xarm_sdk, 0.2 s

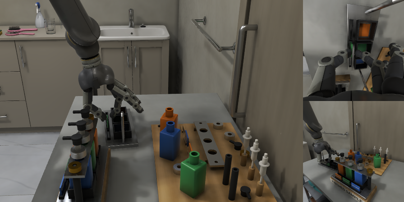R 398 338 61, 18 8 -98, 91 37 20, 9, tips 0 -17 176, 30 107 170, 0 15 178, -30 107 170. Camera 748 -539 537, -20 89 -42, 98 22 0
arm.set_servo_cartesian([397.9, 338.0, 61.1, 168.5, -0.4, 112.5])
arm.set_gripper_position(50)
arm.move_thumb(0.0, -17.1, 175.6)
arm.move_index(30.3, 107.3, 169.8)
arm.move_middle(0.0, 15.1, 177.7)
arm.move_ring(-30.3, 107.3, 169.8)

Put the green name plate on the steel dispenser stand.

arm.set_servo_cartesian([398.0, 338.2, 68.1, 168.4, -0.4, 112.5])
arm.set_gripper_position(53)
arm.move_thumb(0.0, -16.9, 175.5)
arm.move_index(30.3, 117.2, 163.4)
arm.move_middle(0.0, 15.9, 177.8)
arm.move_ring(-30.3, 117.2, 163.4)
